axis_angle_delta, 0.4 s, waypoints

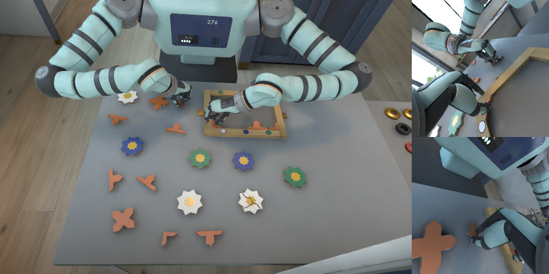R 300 -57 876, 0 1 -100, -57 82 1, 0, tips 13 30 104, 14 47 105, 6 38 53. L 379 46 890, -1 -19 -98, 2 98 -19, 12, tips 12 -22 105, 12 -57 106, 6 -36 62. Base. Camera 843 -25 1482, -56 7 -83, 1 100 7

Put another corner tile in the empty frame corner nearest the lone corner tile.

right position: -0.4 1.8 3.3; rotation: -0.26 -0.15 -0.96 6.1; gripper: 0.1; thumb: 0.0 0.4 -0.1; index: 0.1 -0.5 -0.2; middle: 0.0 -0.1 0.2
left position: -0.1 3.0 2.9; rotation: -0.19 -0.19 0.96 0.1; gripper: 1.9; thumb: 0.0 0.5 0.0; index: 0.0 -0.4 0.0; middle: 0.0 0.0 0.0
base: 0.0 0.0 0.0
